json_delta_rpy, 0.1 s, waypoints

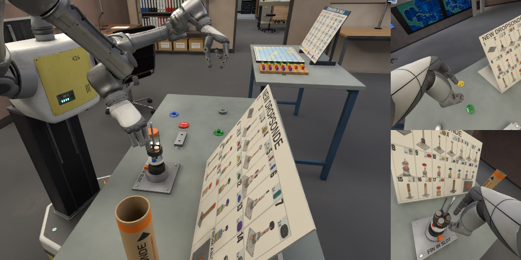R 526 -99 152, 13 14 -98, 86 -51 4, 11, tips 15 31 134, 16 70 135, 7 47 78, -11 43 71. L 607 287 312, 6 -29 -95, -99 -12 -3, 16, tips 15 -28 134, 17 -73 136, 7 -47 81, -11 -44 71. Base. Camera 933 -574 566, -38 77 -52, 90 43 -1

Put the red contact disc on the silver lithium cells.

{"right": {"position": {"x": -1.7, "y": -28.7, "z": 23.0}, "rotation": {"roll": -0.3, "pitch": -0.2, "yaw": -0.2}, "grip": 0.20, "thumb": {"thumb_x": -1.0, "thumb_y": -8.0, "thumb_z": 0.0}, "index": {"index_x": 0.0, "index_y": 8.0, "index_z": 0.0}, "middle": {"middle_x": -1.0, "middle_y": 0.0, "middle_z": 2.0}, "ring": {"ring_x": 0.0, "ring_y": 0.0, "ring_z": 0.1}}, "left": {"position": {"x": -18.4, "y": 0.0, "z": -23.3}, "rotation": {"roll": 1.4, "pitch": 0.5, "yaw": -10.5}, "grip": 0.30, "thumb": {"thumb_x": -2.0, "thumb_y": 11.0, "thumb_z": 0.0}, "index": {"index_x": -1.0, "index_y": -11.0, "index_z": 0.0}, "middle": {"middle_x": -0.1, "middle_y": 0.3, "middle_z": -0.3}, "ring": {"ring_x": 0.0, "ring_y": 0.0, "ring_z": 0.1}}}
